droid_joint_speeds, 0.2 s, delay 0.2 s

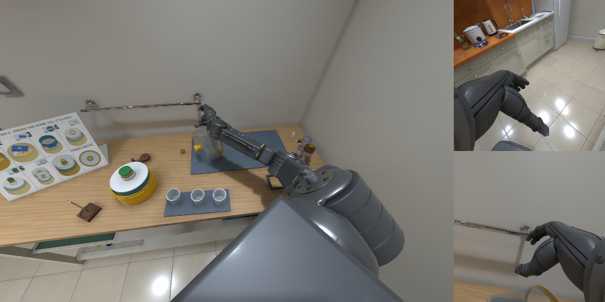R joints 28 39 -27 84 -20 -37 99, 690 -361 244, 76 10 -64, 55 -62 56, 52, tips 12 7 105, 20 72 105, 6 72 105, -8 34 55, -18 33 50. L joints -40 142 10 140 -99 76 34, 340 361 265, 36 20 -91, 59 -81 5, 81, tips 13 10 103, 18 -89 104, 3 -90 105, -11 -90 102, -24 -88 86. Torso joints 854. Base. Head -40 49. Camera 114 -51 702, 50 -43 -75, -64 -77 0

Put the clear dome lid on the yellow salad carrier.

[0.10, -0.42, -0.15, -0.20, -0.86, -0.51, -0.01, 0.35, 0.000, 0.000, 0.000, 0.000, 0.000, 0.000, 0.000, 0.000, 0.000, 0.000, 0.000, 0.000, 0.000, 0.000, 0.000, 0.00, 0.00, 0.00, 0.00, 0.00, 0.00, 0.00, 0.00, 0.000, 0.000, 0.000, 0.000, 0.000, 0.000, 0.000, 0.000, 0.000, 0.000, 0.000, 0.000, 0.000, 0.000, 0.000, 0.000, 0.000, 0.000, 0.00, 0.00, 0.00]
